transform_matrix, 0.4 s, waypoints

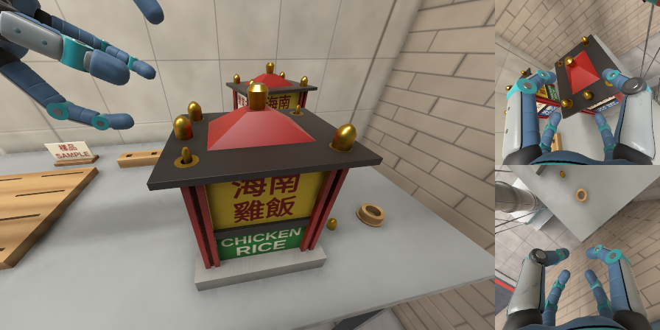R 271 -397 321, 0 0 -100, 8 -100 0, 37, tips 0 -25 123, 25 0 124, 0 25 123, -25 0 123. L 347 67 295, 10 -85 -51, -98 -17 9, 86, tips 0 53 123, 48 0 123, 0 -46 123, -48 0 123. Base. Head -8 35. Camera 164 -12 310, 81 -11 -57, -14 -99 0
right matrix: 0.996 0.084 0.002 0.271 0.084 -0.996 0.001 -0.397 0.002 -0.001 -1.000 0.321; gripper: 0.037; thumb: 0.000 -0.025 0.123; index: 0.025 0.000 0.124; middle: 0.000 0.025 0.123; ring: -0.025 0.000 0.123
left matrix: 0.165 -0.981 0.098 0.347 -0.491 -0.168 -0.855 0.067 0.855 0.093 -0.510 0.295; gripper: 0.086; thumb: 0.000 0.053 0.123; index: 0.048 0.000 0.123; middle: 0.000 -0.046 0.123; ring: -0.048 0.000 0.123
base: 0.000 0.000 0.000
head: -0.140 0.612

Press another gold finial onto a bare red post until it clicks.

right matrix: 0.996 0.084 0.002 0.271 0.084 -0.996 0.002 -0.397 0.002 -0.001 -1.000 0.321; thumb: 0.000 -0.026 0.123; index: 0.026 0.000 0.123
left matrix: 0.332 -0.934 0.134 0.347 -0.645 -0.328 -0.690 0.061 0.688 0.143 -0.711 0.293; gripper: 0.058; thumb: 0.000 0.040 0.123; index: 0.032 0.000 0.123; middle: 0.000 -0.031 0.123; ring: -0.032 0.000 0.123
head: -0.138 0.612
